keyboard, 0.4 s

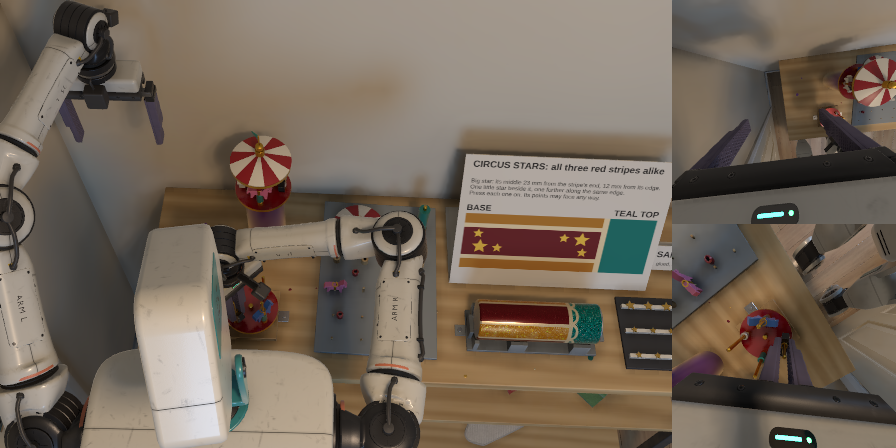R -163 1400 628, 0 100 0, -71 0 -70, 12. L -349 1086 819, 0 100 0, 100 0 -2, 128. Base. Camera 1483, 2 86 51, 100 -3 0

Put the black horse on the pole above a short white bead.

R> f6 z15
